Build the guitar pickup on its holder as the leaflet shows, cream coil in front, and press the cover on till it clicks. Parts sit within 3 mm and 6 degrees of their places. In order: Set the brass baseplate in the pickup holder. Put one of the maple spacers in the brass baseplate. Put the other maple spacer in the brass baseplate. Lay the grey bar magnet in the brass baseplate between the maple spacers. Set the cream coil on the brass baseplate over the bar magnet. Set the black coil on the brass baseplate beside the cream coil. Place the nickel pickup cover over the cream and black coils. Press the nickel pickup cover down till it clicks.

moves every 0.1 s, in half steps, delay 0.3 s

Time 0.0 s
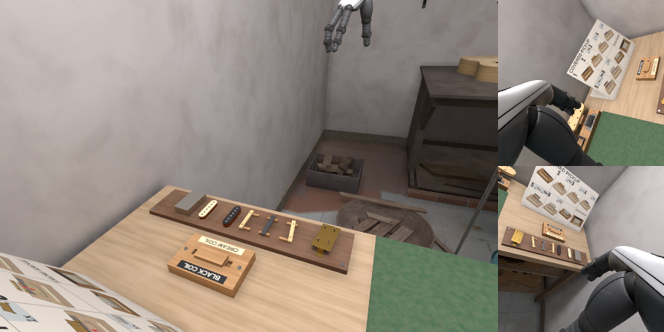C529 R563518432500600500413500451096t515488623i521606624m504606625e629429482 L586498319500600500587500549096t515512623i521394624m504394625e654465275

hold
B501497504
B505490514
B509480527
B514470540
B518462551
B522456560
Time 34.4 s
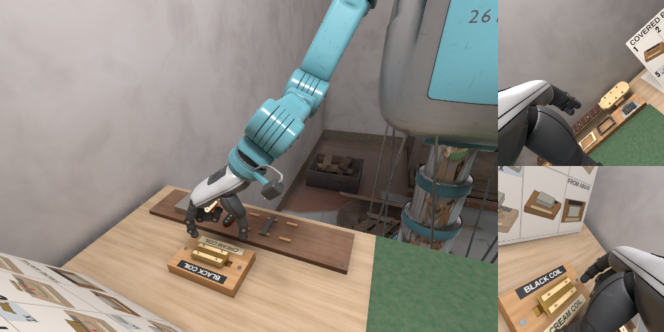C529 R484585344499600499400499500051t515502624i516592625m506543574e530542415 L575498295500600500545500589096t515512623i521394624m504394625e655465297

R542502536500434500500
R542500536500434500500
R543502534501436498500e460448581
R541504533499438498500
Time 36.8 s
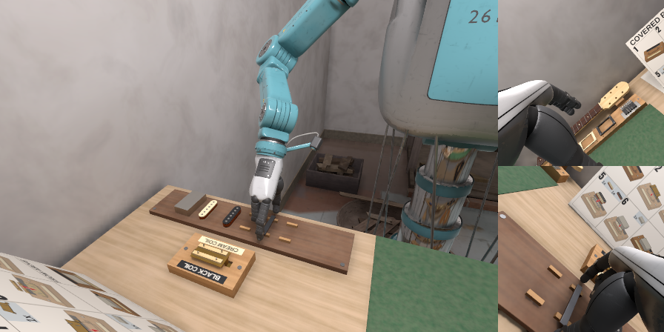C529 R505595361500600500456500410051t515502624i516592625m506543574e519527453 L575498295500600500545500589096t515512623i521394624m504394625e655465297

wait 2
Rt500505500i500493500
hold
Rt500505500i500493500
Rt500505500i500494500
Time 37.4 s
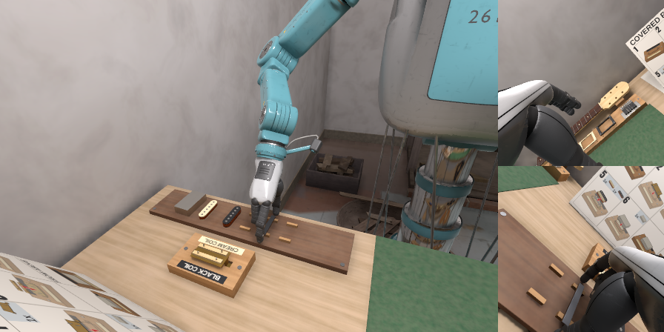C529 R505596361500600500456500410050t515502624i516591625m506543574e519527453 L575498295500600500545500589096t515512623i521394624m504394625e655465297

Ri500494500
Rt500499500i500499500
Rt500504500i500496500
Rt500509500i500492500m500500497
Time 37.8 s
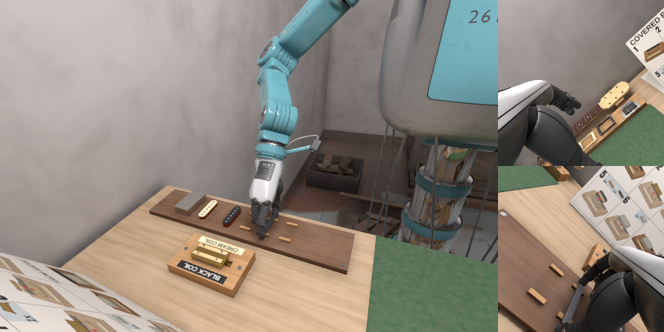C529 R505596361500600500456500410041t515508624i516583625m506543574e519527453 L575498295500600500545500589096t515512623i521394624m504394625e655465297

Rt500512500i500489500
Rm500500497
R500496500t501511499i501489499m500500497
R500486500m500500497
R498474499m500500497
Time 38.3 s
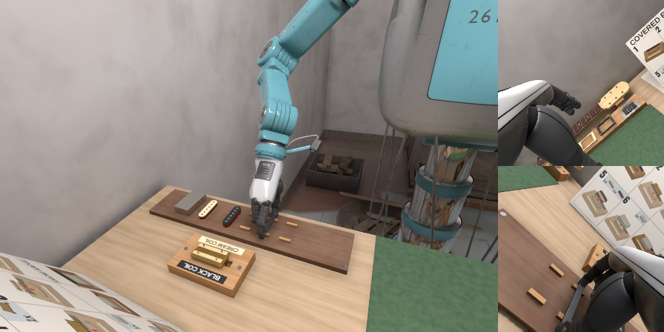C529 R505596361500600500456500410038t515509625i515581626m506543571e519527453 L575498295500600500545500589096t515512623i521394624m504394625e655465297

R499460498500502500500
R493456494500512500500t500511500m500500497
R485464488502526501500
R473478478500542500500m500500497
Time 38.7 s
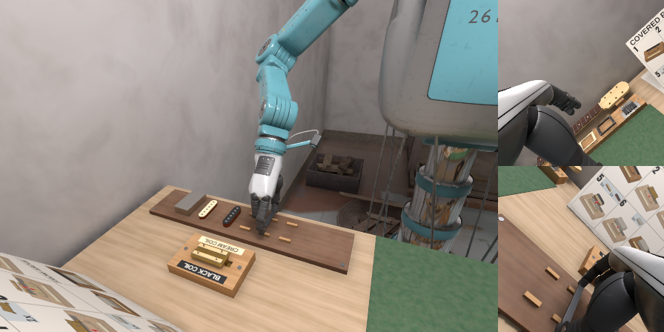C529 R505591360500600500456500410038t516509624i515581625m506543567e518525453 L575498295500600500545500589096t515512623i521394624m504394625e655465297

R464490472500556500500
R459498469500566500500
R457502466499570502500t500512499m500501499
R455504466499572502500
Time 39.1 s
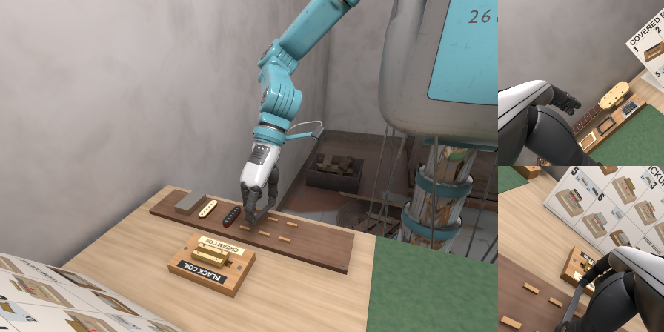C529 R500586357501600500432500426039t515509625i515581625m506543564e522532448 L575498295500600500545500589096t515512623i521394624m504394625e655465297

R455502466502572501500e528532402
R455502466502572501500e520520398
R455502466501570502500
R457502466499570502500
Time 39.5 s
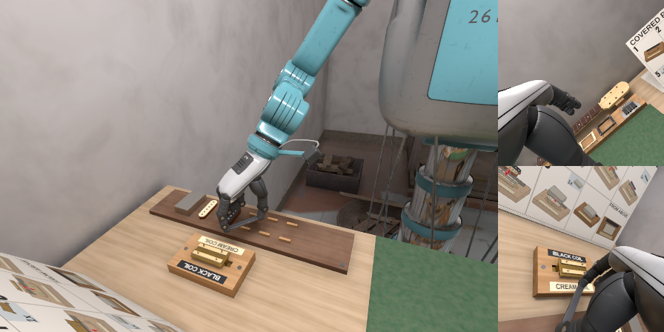C529 R491586351501600499407501464039t515509624i515581625m506544563e528540435 L575498295500600500545500589096t515512623i521394624m504394625e655465297

R459502469499568502500
R464508472501560502500
R471514478501546502500
R483516485499528502500
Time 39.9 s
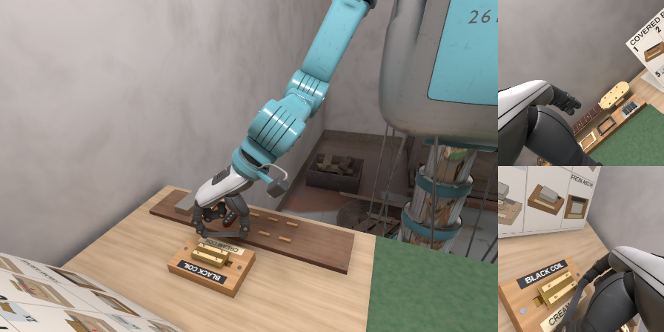C529 R481586343501600499402501520039t515509624i515581625m506544563e532542407 L575498295500600500545500589096t515512623i521394624m504394625e655465297

R493516494500512500500
R498512499
hold
hold
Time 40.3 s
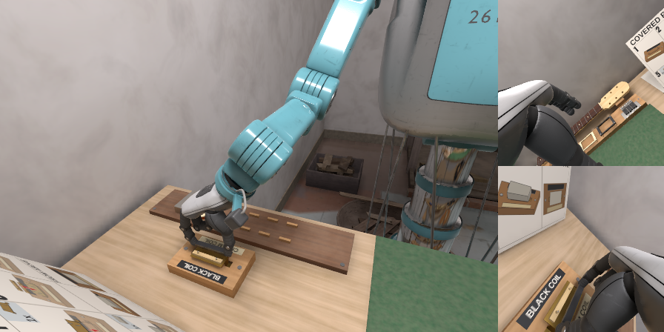C529 R477590340500600500410501543039t515509624i515581625m506544563e533538395 L575498295500600500545500589096t515512623i521394624m504394625e655465297

hold
R498502499499500502500
hold
R498504499
R500506500
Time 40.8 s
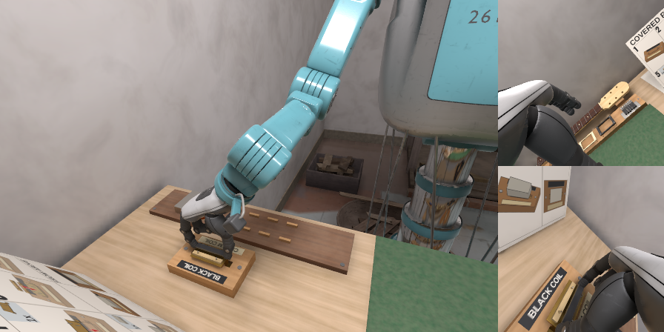C529 R477590340500600500410500543039t515509624i515581625m506544563e533538395 L575498295500600500545500589096t515512623i521394624m504394625e655465297

R500508500
R500508500
R500506500
hold
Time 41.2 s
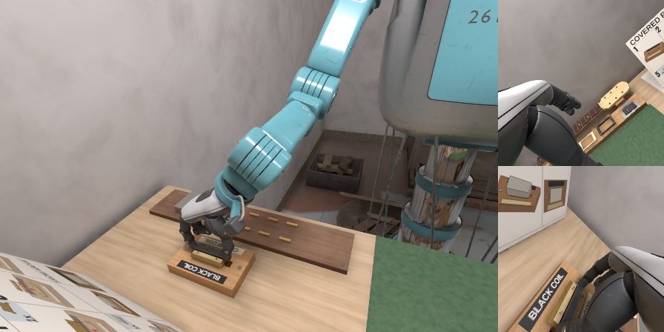C529 R476591340500600500410500543039t515509624i515581625m506544563e533538395 L575498295500600500545500589096t515512623i521394624m504394625e655465297

hold
Rt500505500i500494500
R500504500t500499500i500499500
Ri500501500
Rt500499500i500502500
Rt500499500i500503500
Rt500497500i500503500
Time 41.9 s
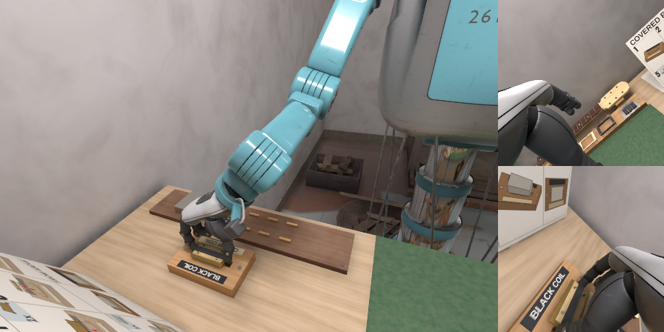C529 R476592340499600500410500543041t515507624i515581625m506544563e533538394 L575498295500600500545500589096t515512623i521394624m504394625e655465297

R500494500t500492500i500510500m500499504
R499482502t500492500i500511500m500500506
R498470506500496500500t500496500i500506500m500500506
R499466512500486500500t500501500i501500500m500500506
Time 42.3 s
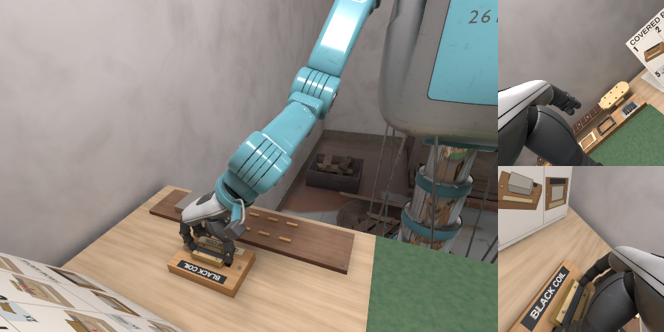C529 R476592340500600500410500543045t515505624i515585625m506544563e533538394 L575498295500600500545500589096t515512623i521394624m504394625e655465297

R495472526500470500500i500498500m500500505
R491484541500454500500i500499500e477514589
R489494551500442500500m500500502e471510610
R490500555500436500500e472500617
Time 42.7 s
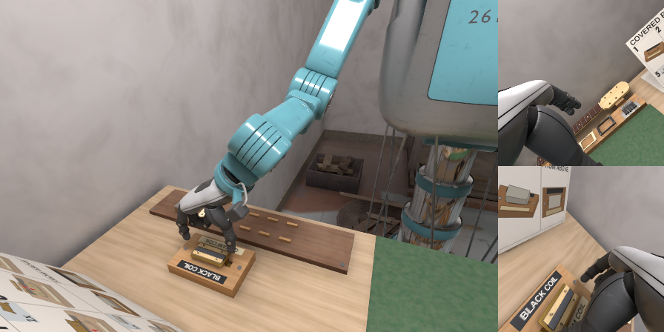C529 R476586342499600499405500533053t515500624i515593626m506544572e532540401 L575498295500600500545500589096t515512623i521394624m504394625e655465297

R490502555501434498500e471488619
R490500555501434498500e468472616
R490502555501434498500e465460611
R489502557500434500500e465446604
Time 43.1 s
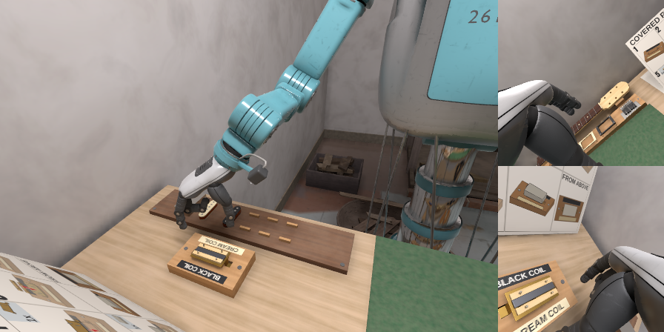C529 R474585354500600500401499488052t515501624i515592626m506544574e526540426 L575498295500600500545500589096t515512623i521394624m504394625e655465297

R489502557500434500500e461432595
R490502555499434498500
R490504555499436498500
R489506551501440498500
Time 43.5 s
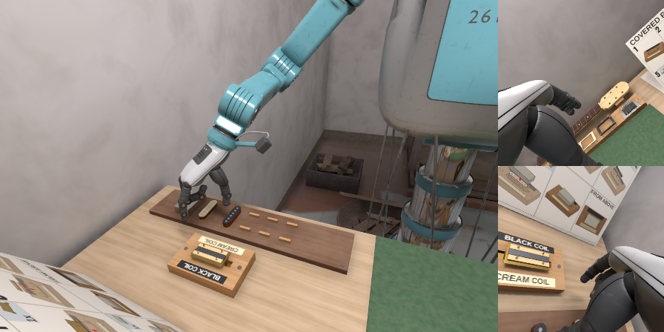C529 R472586366499600501418500442052t515501624i515592626m506544574e519529448 L575498295500600500545500589096t515512623i521394624m504394625e655465297

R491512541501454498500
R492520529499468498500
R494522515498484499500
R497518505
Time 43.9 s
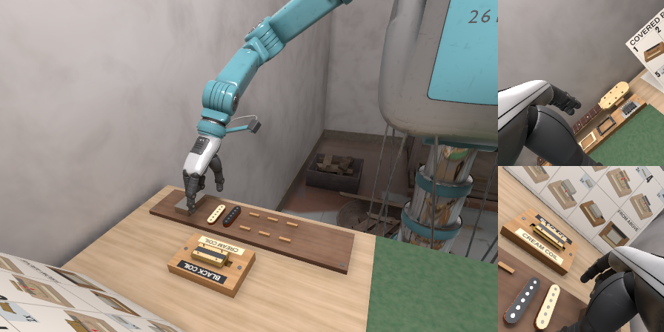C529 R471587375500600500447500415052t515501624i515592626m506544574e512515457 L575498295500600500545500589096t515512623i521394624m504394625e655465297

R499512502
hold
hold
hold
